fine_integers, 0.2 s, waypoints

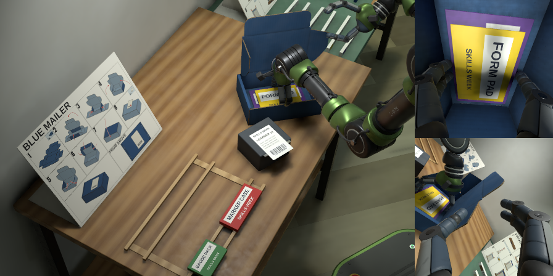R 648 12 239, 38 92 -8, 52 -14 84, 59, tips 0 -39 145, 12 37 146, -12 38 146. L 621 201 27, -1 0 -100, 95 -32 -1, 114, tips 0 67 145, 12 -63 147, -12 -64 147. Base. Camera -458 1082 1444, 56 -32 -76, -50 -87 0
64807,1250,23911,-10237,-19769,-20551,5900,0,-3877,14509,1152,3715,14623,-1151,3751,14644,62120,20119,2750,-25458,-18323,78,11366,0,6712,14543,1152,-6335,14663,-1152,-6392,14677,0,0,0

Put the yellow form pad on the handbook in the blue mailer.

64783,1248,23928,-10238,-19762,-20551,5951,0,-3902,14511,1152,3742,14604,-1151,3784,14648,62128,20181,4170,-25455,-18319,78,11184,0,6570,14542,1151,-6317,14662,-1152,-6278,14675,-9,-3,1
